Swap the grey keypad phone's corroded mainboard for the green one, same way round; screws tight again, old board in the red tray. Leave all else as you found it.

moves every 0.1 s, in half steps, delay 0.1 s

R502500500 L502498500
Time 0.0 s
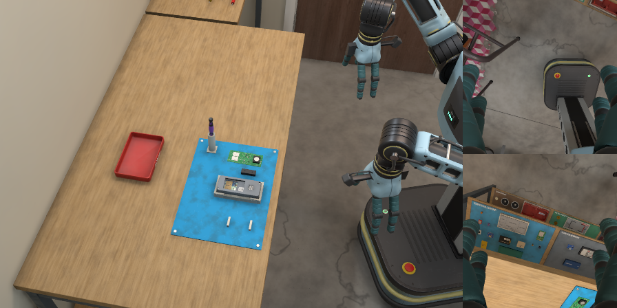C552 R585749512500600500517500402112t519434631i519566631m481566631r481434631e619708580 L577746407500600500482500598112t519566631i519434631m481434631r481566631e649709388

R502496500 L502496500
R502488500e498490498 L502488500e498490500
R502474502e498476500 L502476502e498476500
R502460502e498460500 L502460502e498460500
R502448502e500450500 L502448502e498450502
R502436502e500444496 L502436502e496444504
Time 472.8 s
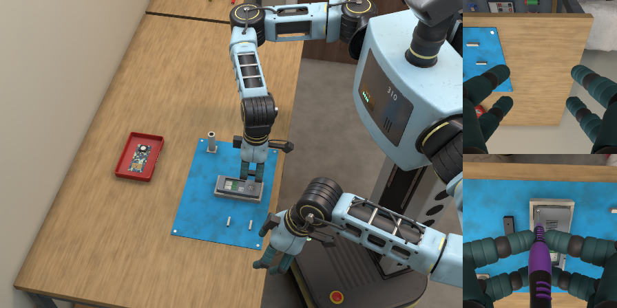C552 R511766443499600498485498401003t518490607i519509607m481505609r481495609e508712521 L517741374466594506482500402058t519537631i519464631m481463631r481536631e606689339

R510504517502608500500t499510492i508485486
R514504521502640502500i508485486
R518504520500654502500i508485486
R520504518500658502500i508485486
R523504514500660500500i508485486
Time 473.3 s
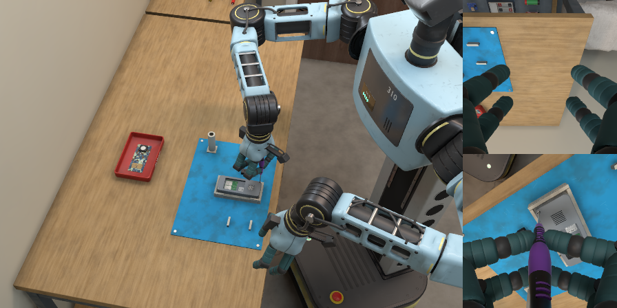C552 R513766446498600500420498440003t518490607i519509607m481505609r481495609e508713522 L517741374466594506482500402058t519537631i519464631m481463631r481536631e606689339

R525504508500658500500i508485486
R524504502502658500500i508485486
R526504496502658500500i508485486
R523504492502660500500i508485486
R521504488500660500500i508485486e501510484
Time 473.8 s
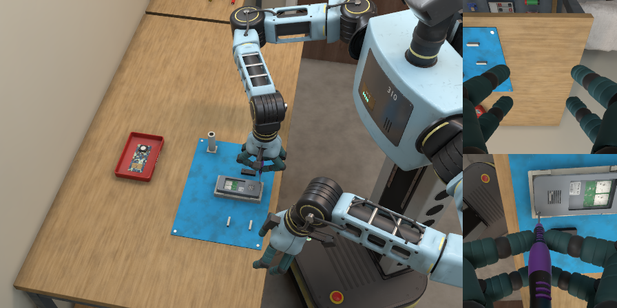C552 R518766446499600502410499543003t518490607i519509607m481505609r481495609e509716521 L517741374466594506482500402058t519537631i519464631m481463631r481536631e606689339

R517504484500660500500i508485486
R512504481500658500500i508485486
R508504479500658498500i508485486
R502504478500658498500t500510492i508485486
R496504478500660500500i508485486
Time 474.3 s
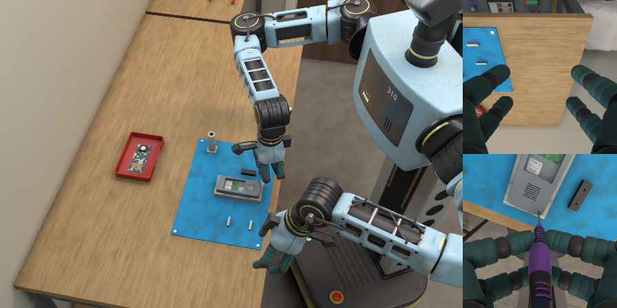C552 R520766443501600501497499600003t518490607i519509607m481505609r481495609e509718517 L517741374466594506482500402058t519537631i519464631m481463631r481536631e606689339

R492504481502660500500i508485486
R488504483500660500500i508485486
R483504487500660500500i508485486
R479504492500658500500i508485486
R478504496500658500500i508485486
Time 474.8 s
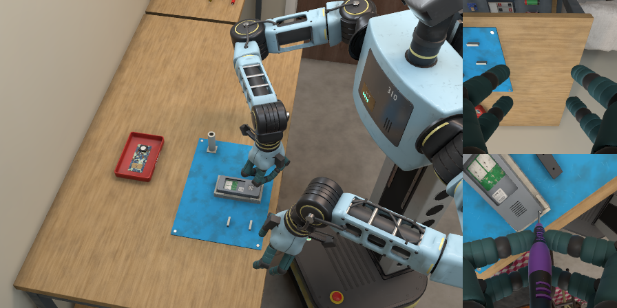C552 R518766438501600500588499548003t518490607i519509607m481505609r481495609e510720514 L517741374466594506482500402058t519537631i519464631m481463631r481536631e606689339

R478504502498658500500i508485486
R478504506498660500500i508485486
R479504512498660500500i508485486
R483504516500660500500i508485486
R485504517500642500500i508485486
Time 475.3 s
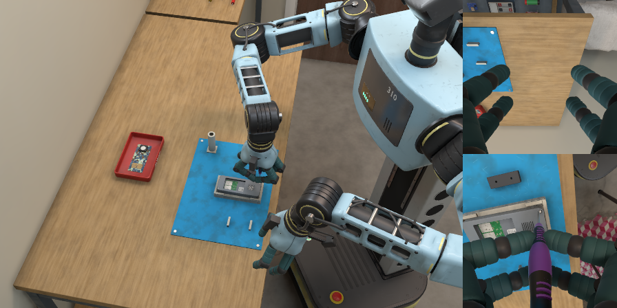C552 R513766439500600498583499444003t518490607i519509607m481505609r481495609e510723516 L517741374466594506482500402058t519537631i519464631m481463631r481536631e606689339

R491506513500596500500i508485486
Ri508485486
Ri508485486
Ri508485486
Ri508485486
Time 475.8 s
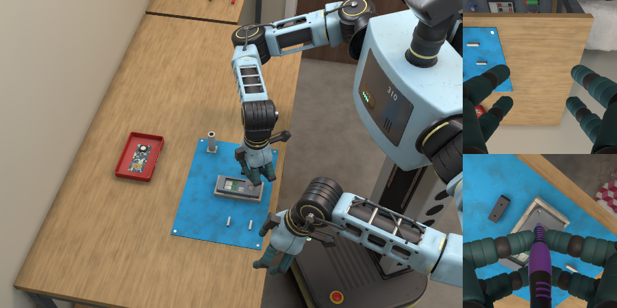C552 R512766440500600499543499410003t518490607i519509607m481505609r481495609e511725516 L517740374465594506482500402058t519537631i519464631m481463631r481536631e606689339

Ri508485486
Ri508485487
Ri508485487
R500504502i508485486
R500502502i508485486
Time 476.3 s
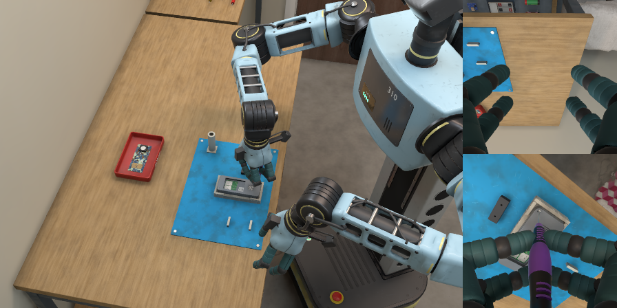C552 R512766440500600499543499410003t518490607i519509607m481505609r481495609e511725516 L517741374466594506482500402058t519537631i519464631m481463631r481536631e606689339

R500498502i508485486
R498498504i508485486
R496498504i508485486
R492498505i508485486
R492498505i508485486
R492496503i508485486
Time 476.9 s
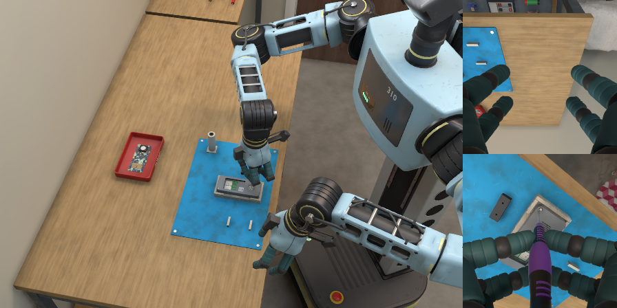C552 R511766441499600499543499410003t518490607i519509607m481505609r481495609e510724517 L517741374466594506482500402058t519537631i519464631m481463631r481536631e606689339

R494494503498498500500i508485486
R498494500498488500500i508485486
R502494498500470500500i508485486
R509496493500430500500i508485486
R515496491500392500500i508485486
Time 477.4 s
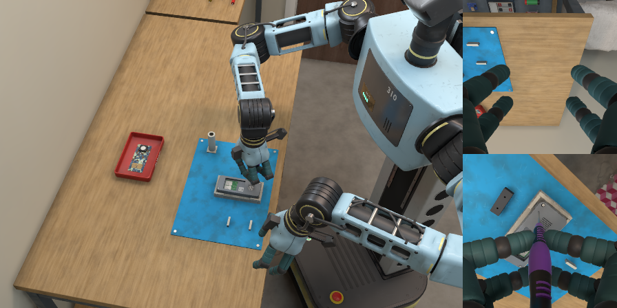C552 R510765440500600498556499417003t518490607i519509607m481505609r481495609e510724517 L517741374466594506482500402058t519537631i519464631m481463631r481536631e606689339

R521496490500364500500i508485486
R523494492500352500500i508485486
R526494494500346500500i508485486
R526496500500346500500i508485486
R526494504498346500500i508485486
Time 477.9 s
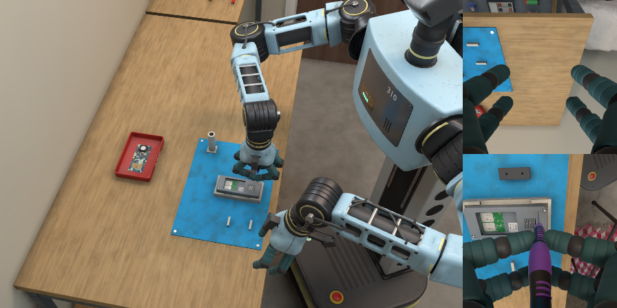C552 R514764438501600499600499502003t518490607i519509607m481505609r481495609e510720515 L517741374466594506482500402058t519537631i519464631m481463631r481536631e606689339

R525496510500346498500i508485486
R523494514500346498500i508485486
R520494518500346500500i508485486
R516496523500346500500i508485486
R512498525500346500500i508485486
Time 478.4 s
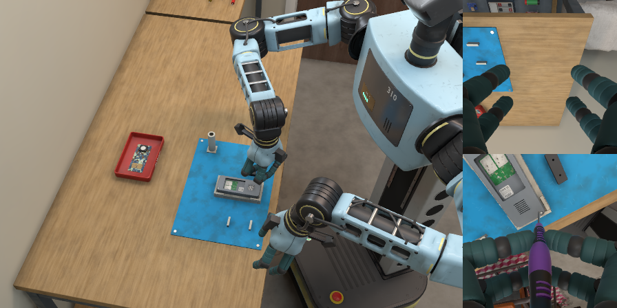C552 R519763441502600501546499589003t518490607i519509607m481505609r481495609e509718516 L517741374466594506482500402058t519537631i519464631m481463631r481536631e606689339

R506498526500346498500i508485486
R502498526500346498500i508485486
R496500524500346498500i508485486
R492500523500346500500i508485486
R488500519498346500500i508485486
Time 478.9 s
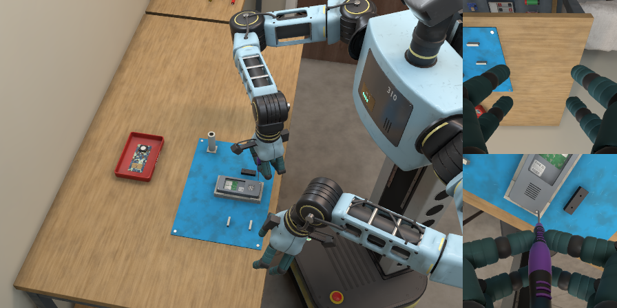C552 R519763445501600502445498583003t518490607i519509607m481505609r481495609e509715520 L517741374466594506482500402058t519537631i519464631m481463631r481536631e606689339

R483498516498346500500i508485486
R481498512500346500500i508485486
R481498508500346500500i508485486
R480500502500346500500i508485486
R480500498500346500500i508485486
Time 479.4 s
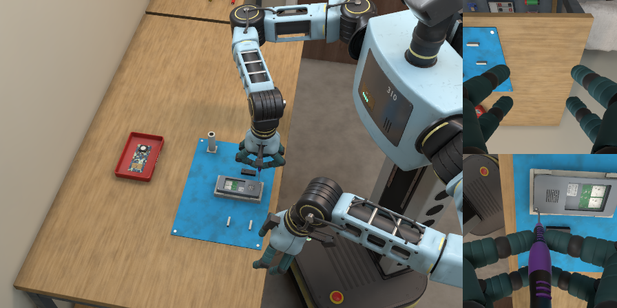C552 R515763447499600501400499491003t518490607i519509607m481505609r481495609e508713522 L517741374466594506482500402058t519537631i519464631m481463631r481536631e606689339

R481500492500344500500i508485486
R483498487500344500500i508485486
R486498483500346500500i508485486
R490498483500354500500i508485486
R495500488500394500500i508485486
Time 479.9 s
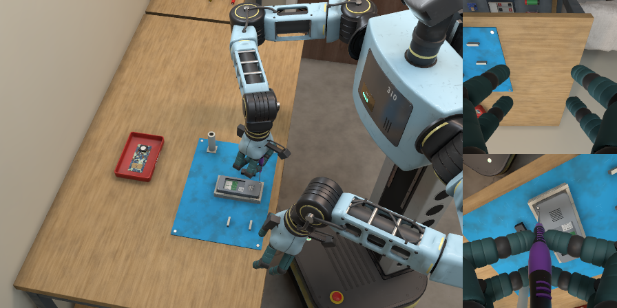C552 R511763444498600500460499409003t518490607i519509607m481505609r481495609e508712521 L517741374466594506482500402058t519537631i519464631m481463631r481536631e606689339

R497500494498438500500i508485486
Ri508485486
Ri508485486
R502498502i508485486
Ri508485486
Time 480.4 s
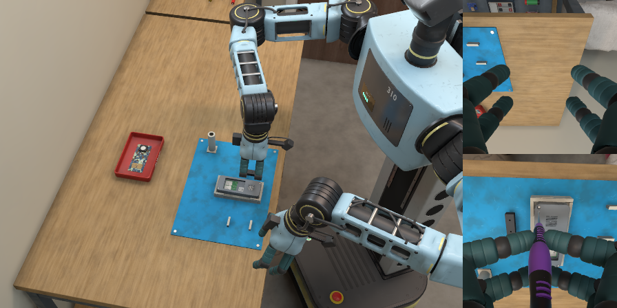C552 R511763443498600499486498401003t518490607i519509607m481505609r481495609e508711521 L517741374466594506482500402058t519537631i519464631m481463631r481536631e606689339

R502500502i508485486
R504506502i508485486
R504510502i508485486
R504510502i508485486
R504508502i508485486
R502506502i508485486
R502508502i508485486
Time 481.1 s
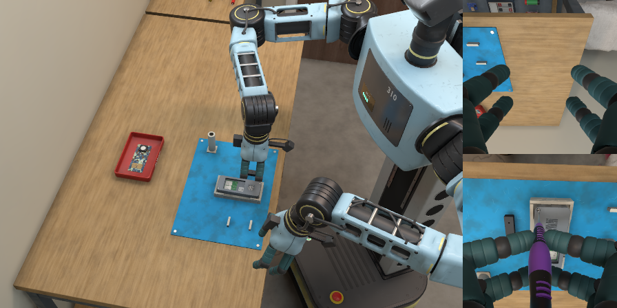C552 R511765443498600499486498401003t518490607i519509607m481505609r481495609e508712520 L517741374466594506482500402058t519537631i519464631m481463631r481536631e606689339

R502508502i508485486
R502508502i508485486
Ri508485486
Ri508485486
Ri508485486
Ri508485486
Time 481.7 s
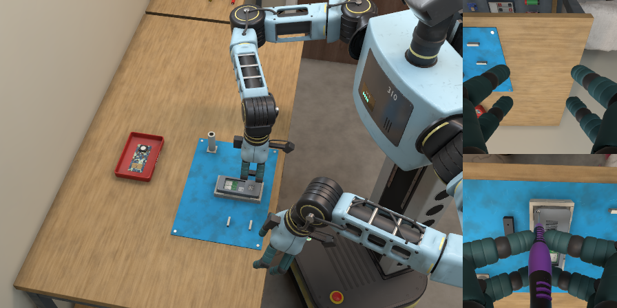C552 R511766443498600498485498401003t518490607i519509607m481505609r481495609e508713520 L517741374466594506482500402058t519537631i519464631m481463631r481536631e606689339

Ri508485486
R500504504500508500500i508485486
R503504510502548500500i508485486
R508504517502596500500i508485486
R512504521502634500500i508485486
R516504521500652502500i508485486
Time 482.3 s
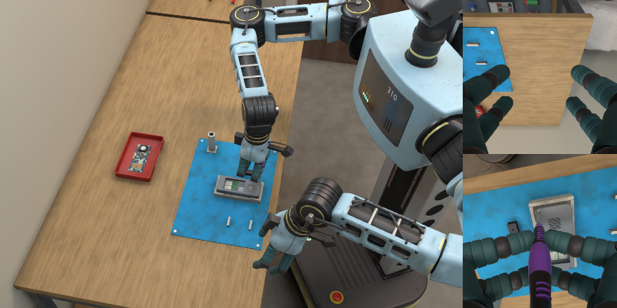C552 R512766445498600500448499414003t518490607i519509607m481505609r481495609e508713521 L517741374466594506482500402058t519537631i519464631m481463631r481536631e606689339

R520504518500656502500i508485486
R521504514500658502500i508485486
R525504510500658500500i508485486
R524504504500660500500i508485486
R526504500502660500500i508485486
